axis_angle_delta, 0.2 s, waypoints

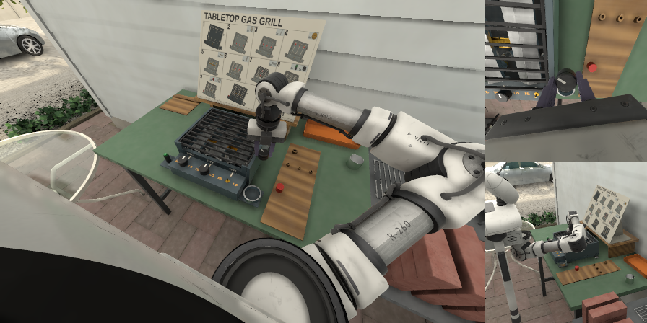R 626 122 1012, 0 -1 -100, 27 -96 1, 37. Base. Head 24 50. Camera 241 31 1427, 59 26 -77, 41 -91 0

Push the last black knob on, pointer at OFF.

position: -7.4 6.5 0.8; rotation: 0.01 0.00 -1.00 42.8; gripper: 2.7
base: 0.0 0.0 0.0
head: -0.8 -0.2
